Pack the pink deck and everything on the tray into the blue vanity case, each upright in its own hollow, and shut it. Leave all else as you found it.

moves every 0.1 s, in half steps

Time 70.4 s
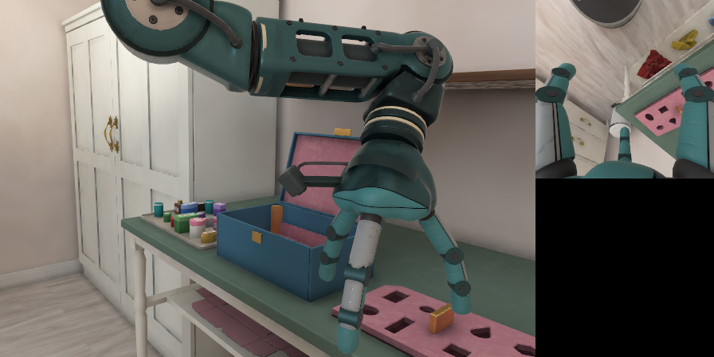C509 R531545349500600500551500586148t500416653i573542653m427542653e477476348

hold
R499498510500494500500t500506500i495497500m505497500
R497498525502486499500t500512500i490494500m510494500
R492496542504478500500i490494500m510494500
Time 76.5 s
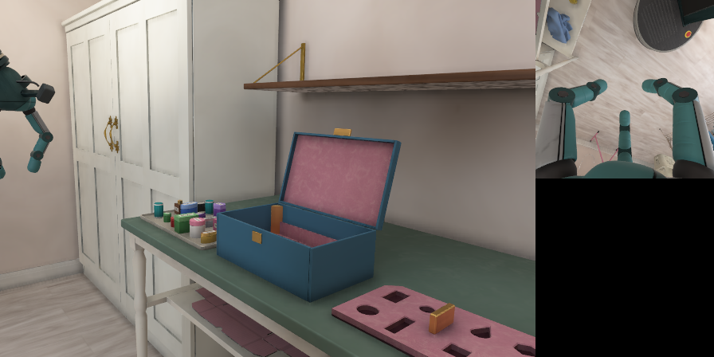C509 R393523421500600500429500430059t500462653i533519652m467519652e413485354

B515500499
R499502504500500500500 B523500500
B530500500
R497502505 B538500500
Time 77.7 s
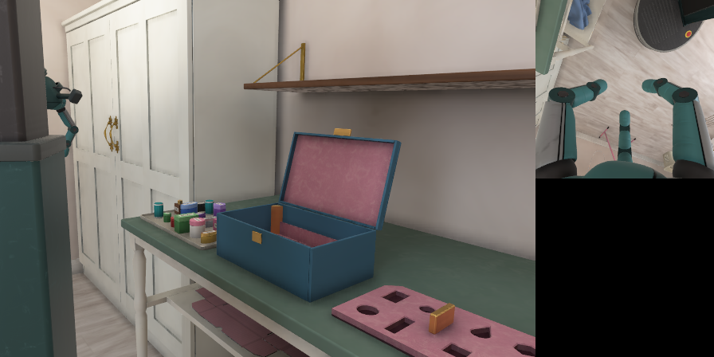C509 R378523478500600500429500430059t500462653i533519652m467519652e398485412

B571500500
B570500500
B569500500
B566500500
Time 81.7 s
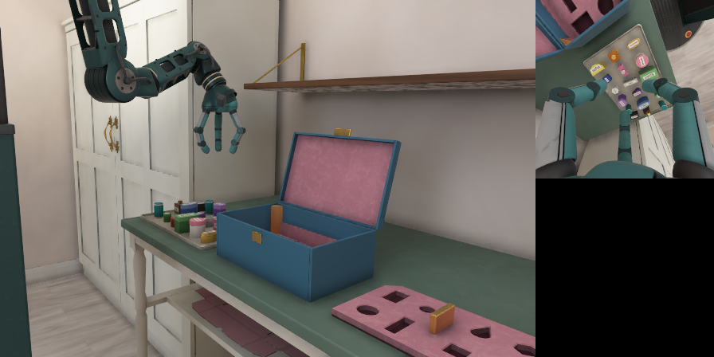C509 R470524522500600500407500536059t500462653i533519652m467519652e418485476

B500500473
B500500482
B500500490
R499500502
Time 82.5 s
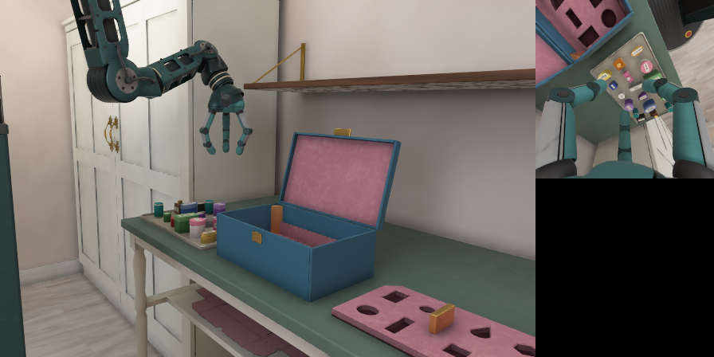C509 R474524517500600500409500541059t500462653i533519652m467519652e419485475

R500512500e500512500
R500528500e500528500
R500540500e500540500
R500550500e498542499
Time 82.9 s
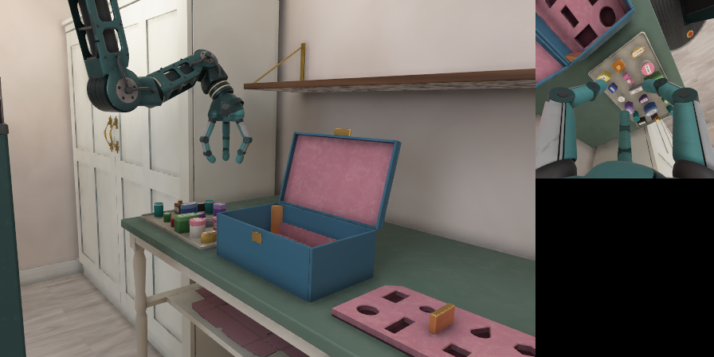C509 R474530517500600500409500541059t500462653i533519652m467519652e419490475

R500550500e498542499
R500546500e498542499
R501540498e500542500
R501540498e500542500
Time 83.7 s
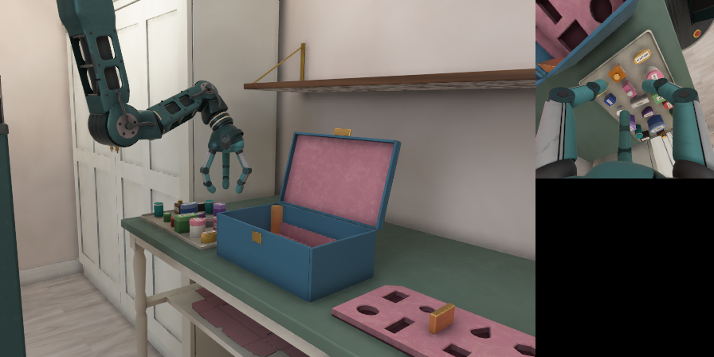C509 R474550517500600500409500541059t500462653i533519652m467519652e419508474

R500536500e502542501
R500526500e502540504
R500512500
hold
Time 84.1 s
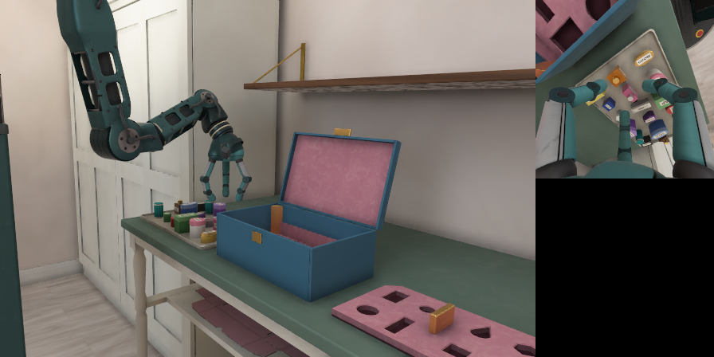C509 R474554517500600500409500541059t500462653i533519652m467519652e419516475

hold
hold
R500502500
R499502502t500502500i499499500m501499500
R490502515t500508500i494496500m506496500
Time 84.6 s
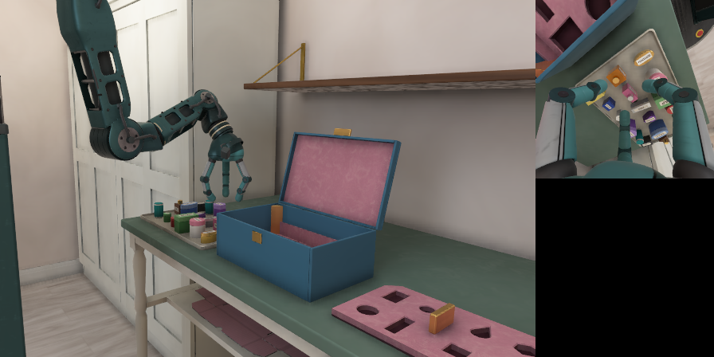C509 R474554517500600500409500541059t500462653i533519652m467519652e419515475

R474502533t500513500i490494500m510494500
R460502553t500513500i490494500m510494500
R450502567503500500500t500503499i496498499m504498499
R443502577t500510496i488493495m512493495
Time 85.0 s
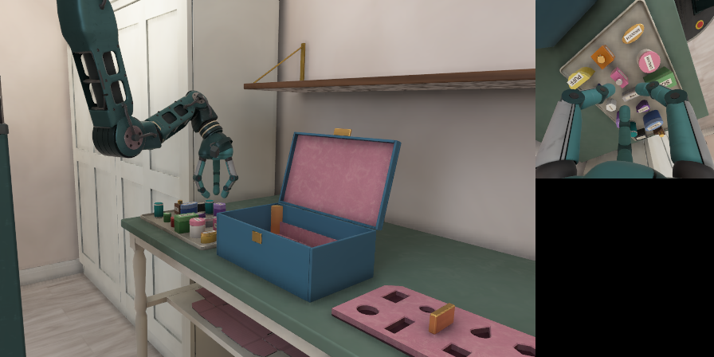C509 R465555530500600501409500541036t500474652i523513652m477513652e419515479

R441504580503500500500t500502500i497498500m503498500
R439504582504498498500t500507498i493496498m507496498
R439504582506498499500t500510496i489493495m511493495
R438502581t500498501i502501501m498501501
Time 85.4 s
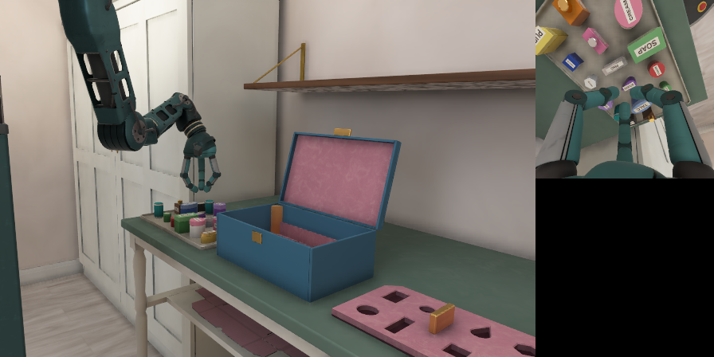C509 R451556548502600503409500540013t500484649i513507648m487507648e418512489

R439502582504500501500i505503503m495503503
R439504582
R439504582503500500500
R443512577504498498500
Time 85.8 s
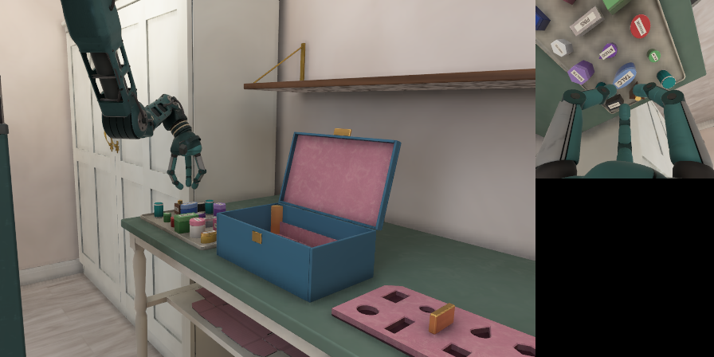C509 R438556566503600505409500540029t500477652i520512652m480511652e414506503

R449524569
R462536547
R480544525
R494534508
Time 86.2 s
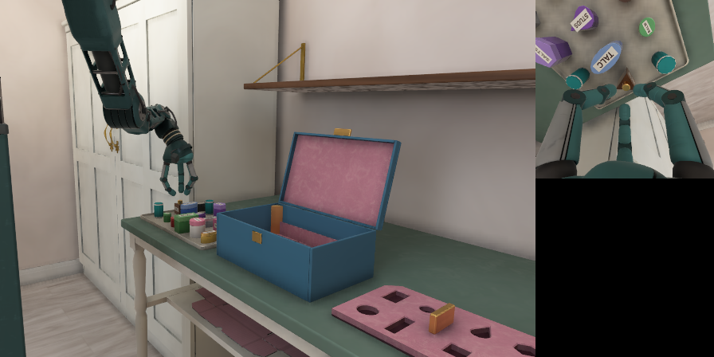C509 R432564574503600505408501540030t500477652i520512652m480512653e411501512

R499512502502500501500
hold
hold
R500510497500502500500
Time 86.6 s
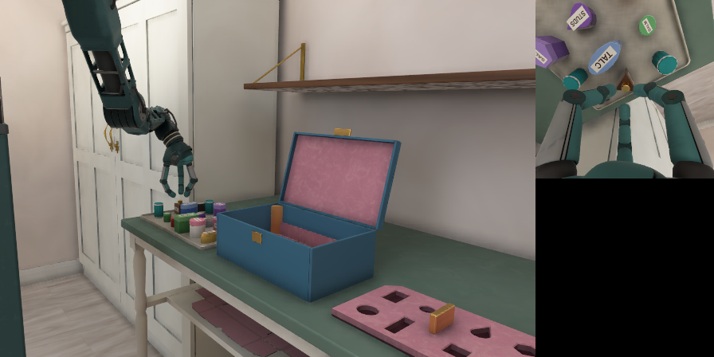C509 R431565574503600506408500540030t500477652i520512652m480512653e411500512

R500520497500504500500
R500532497500504500500
R500538500
R500536500
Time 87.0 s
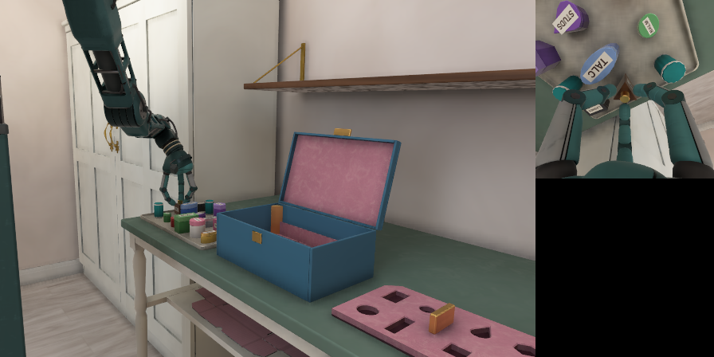C509 R431573574503600506409500542030t500477652i520512652m480512653e411500514

R500528500
R500516500
hold
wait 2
Rt500505500i496497500m504497500
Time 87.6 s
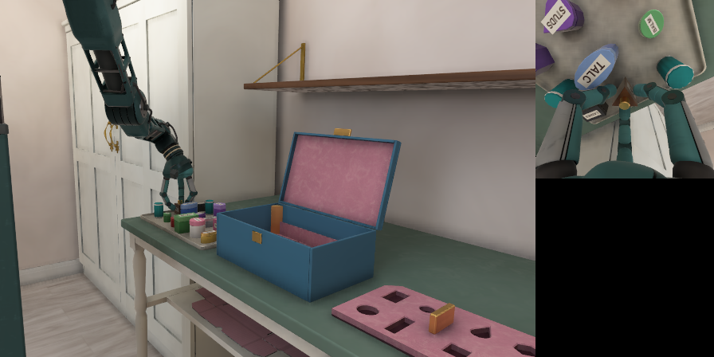C509 R431575574503600506409500542030t500477652i520512652m480512653e411499515

hold
Rt500505500i495497500m505497500
Rt500505500i495497500m505497500
Rt500501499i499499499m501499499
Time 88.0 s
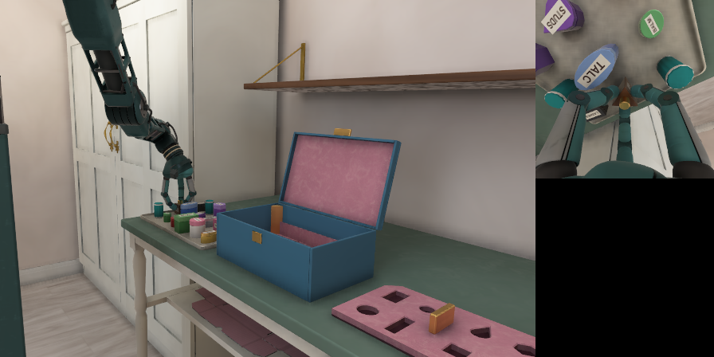C509 R431575574503600506409500542021t500482653i517510653m484510653e411499515

Rt500504498i495497497m505497497
Rt500507496i491495494m509495494
Rt500509496i488493494m512493494
R501490498i489494495m511494495
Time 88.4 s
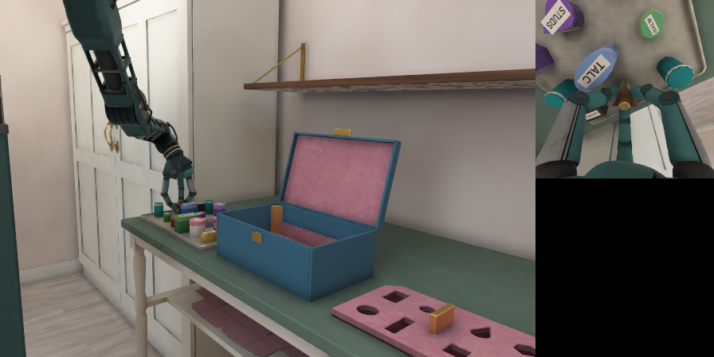C509 R431575574503600506409500542019t500482652i516509652m485509652e411499515

R501472498
R509450491
R517432483
R533432464
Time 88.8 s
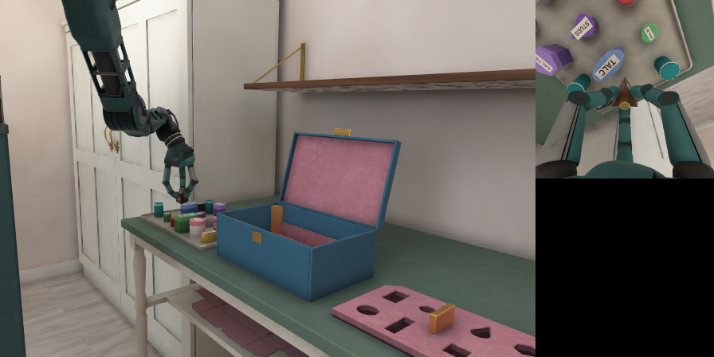C509 R434564571503600507409500542019t500483652i516509652m485509652e412502510

R551442445
R563458432500498500500
R570472425
R573480424
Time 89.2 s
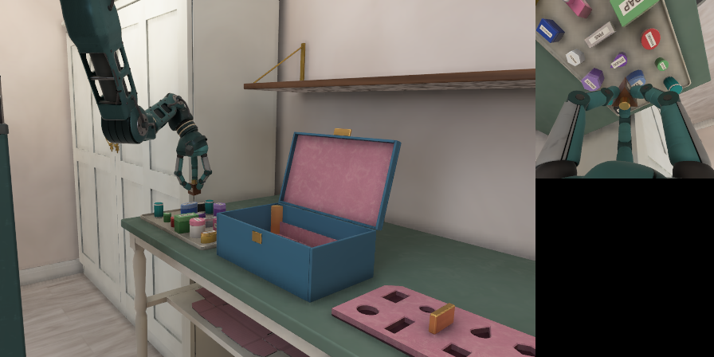C509 R448555557502600507409499541019t500483652i516509652m485509652e416509498

R573480424
R573480424498498499500
R570482425
R570482425500498500500
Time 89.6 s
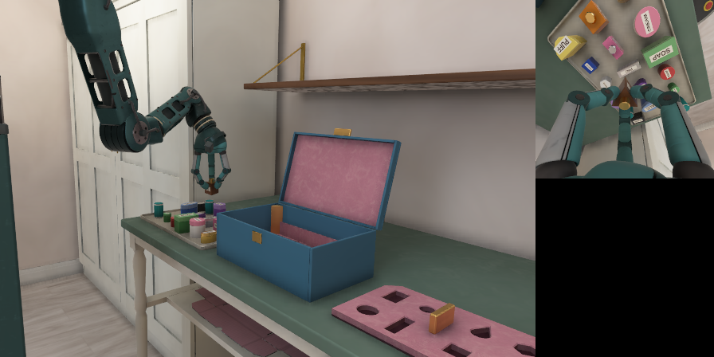C509 R463551540502600507408500540019t500483652i516509652m485509652e420513487

R572482426500498500500
R572482423498498499500
R572482423498498499500
R572480426
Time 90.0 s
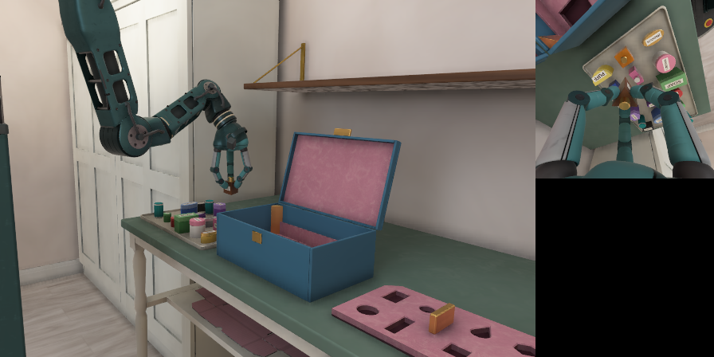C509 R479547524502600507408499539019t500483652i516509652m485509652e423514480

R570482425498498499500
R572486423
R573490424501498498500
R572496426501496498500
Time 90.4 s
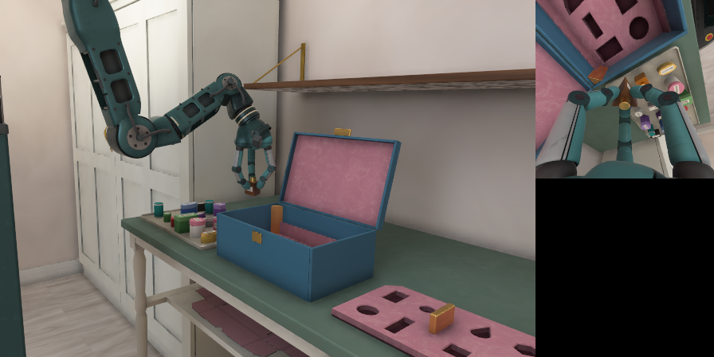C509 R495544507502600507407499537019t500483652i516509652m485509652e427514475

R572504423
R572512423
R571522428498498499500
R569530427
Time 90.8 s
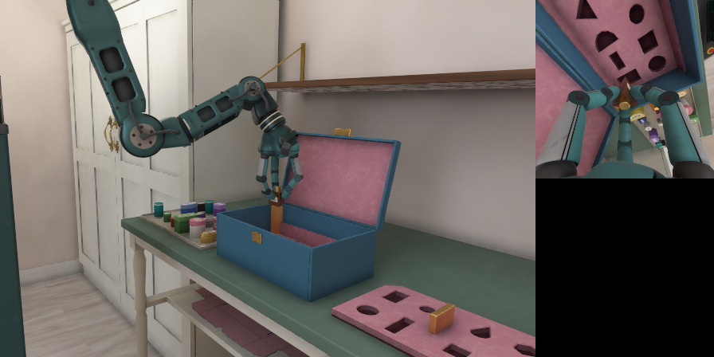C509 R508547493502600507406499535019t500483652i516509652m485509652e434513472

R569532427
R568532428
R571532428501498498500
R565538433
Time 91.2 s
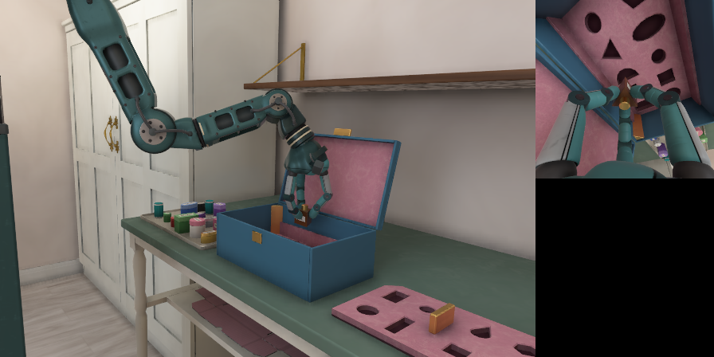C509 R525555475501600507406499534019t500483652i516509652m485509652e442510468

R556546442
R540550457
R523548477
R507536493
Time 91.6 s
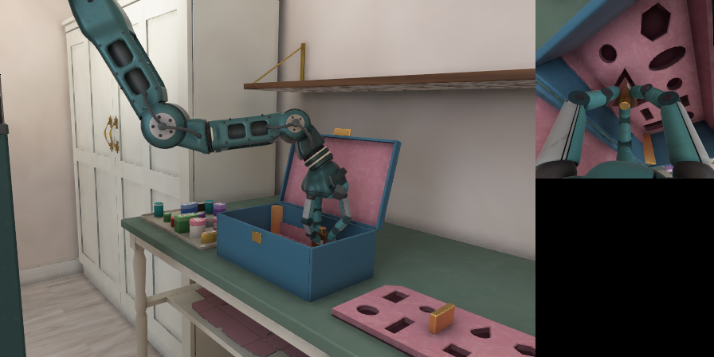C509 R533564467501600507406499534019t500483652i516509652m485509652e449507464

R501518498
R499504502498500499500
hold
hold
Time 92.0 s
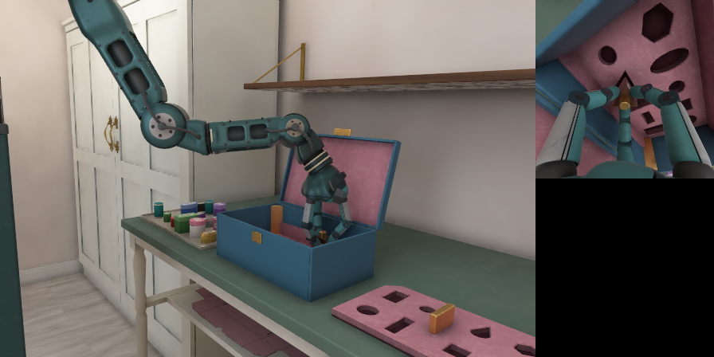C509 R533567467502600506406500534019t500483652i516509652m485509652e449507464

R500500500
R500502500
R500506500498500499500
R503510500
R503512500497500500500
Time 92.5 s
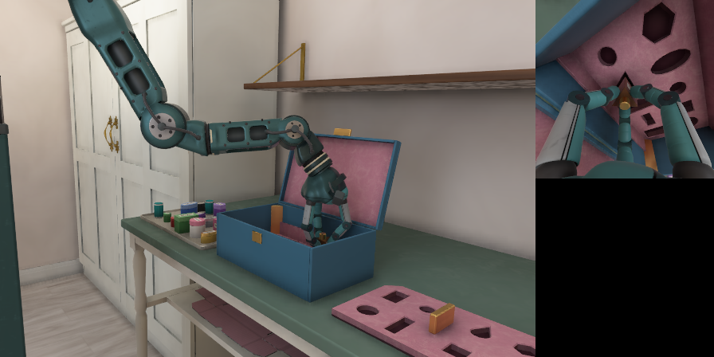C509 R533568467503600506406500534019t500483652i516509652m485509652e449507465

R501512498
R500512500
R499514502
R500514500
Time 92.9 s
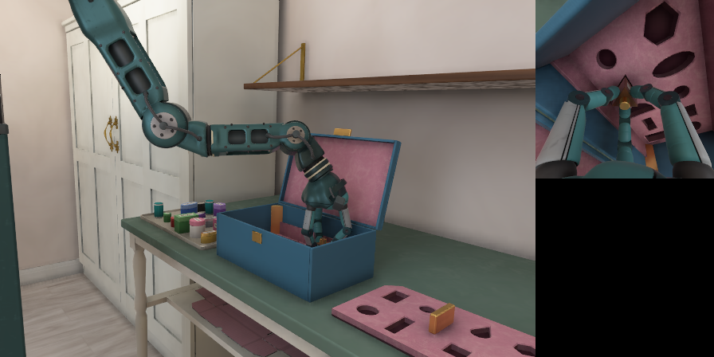C509 R533571467502600505406500534019t500483652i516509652m485509652e450507465

R500514500
R500516500
R500514500
R500508500
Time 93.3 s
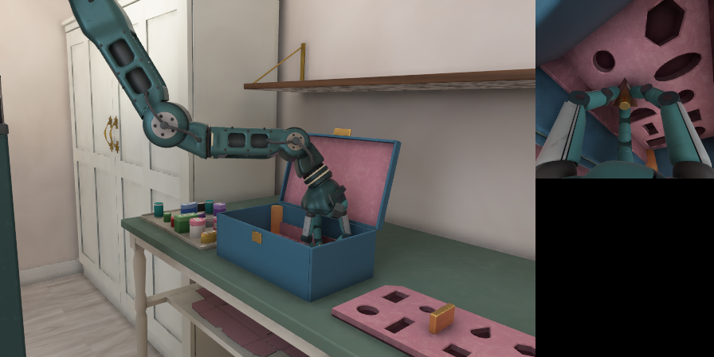C509 R533574467502600505406500534019t500483652i516509652m485509652e450507465

hold
R500500500
hold
Rt500506497i492495496m507495496
R500502500t500502499i497498499m503498499
Rt500499500i501500500m499500500
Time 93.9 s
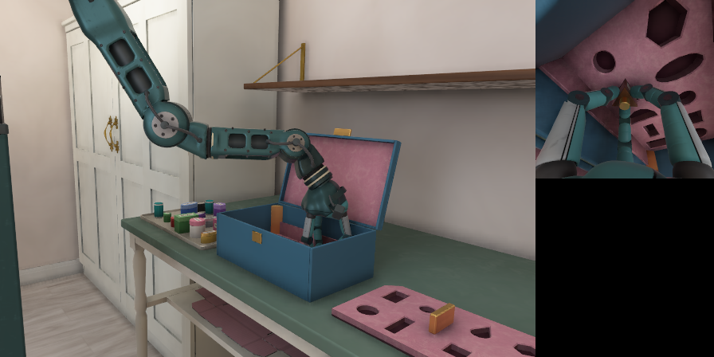C509 R533575467502600505406500534020t500482652i516509652m484509652e450507465

R500500500t500499500i501501500m499501500
R500496500t500498500i502501500m498501500
R497482500t500498500i502501500
R492466504t500494500i505503500m495503500
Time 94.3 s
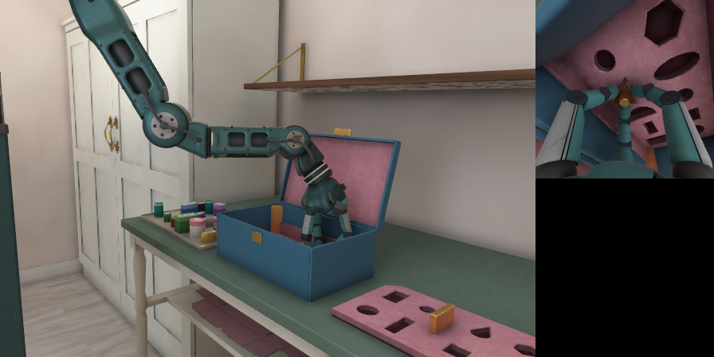C509 R533572467502600505406500534024t500479652i518510652m482510652e450507465

R480452515t500489500i510505500m491505500
R462444527499502502500m491505500
R441450539497504505500
R425460550495506507500
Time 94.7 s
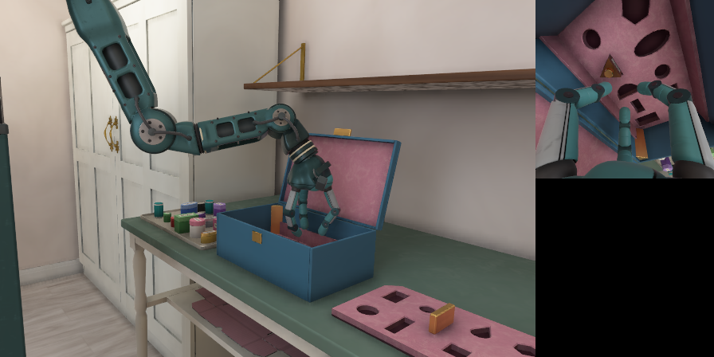C509 R525562472501600504406500535044t500469652i526515652m474515652e443510467

R416466556497508508500
R415468558497508508500
R416468556496508509500
R416468556493510510500
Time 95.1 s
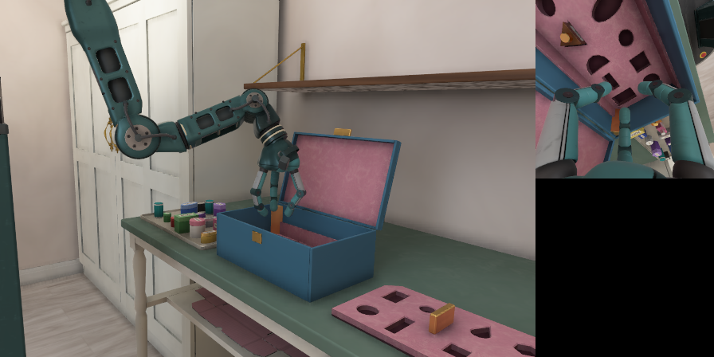C509 R505554485496600500409496542046t500469652i527516652m473516653e432514470

R416472556493510510500
R415476558495510511500
R414484559495512511500
R413494561493512510500
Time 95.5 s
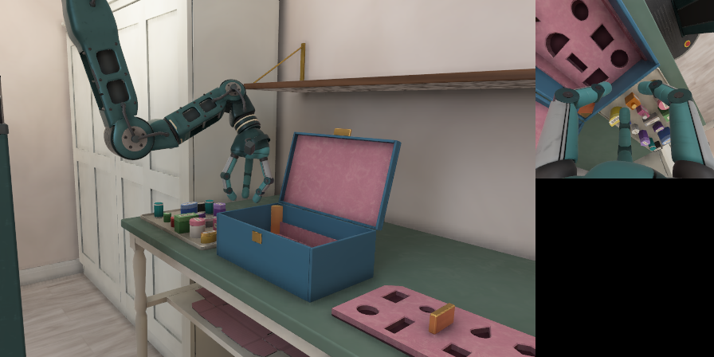C509 R486549498490599496413493549046t500469652i527516652m473516653e427515473

R413506561493510510500
R412516558494508508500
R413522556498502506500
R416528556503498502500
